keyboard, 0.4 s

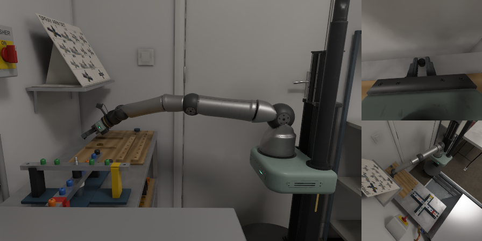R -475 367 1234, -85 53 -1, -1 0 100, 18. Base. Camera 403, 0 23 97, 100 -1 0

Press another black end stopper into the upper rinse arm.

> d38 r29 s64 i1 q9 l3 x18
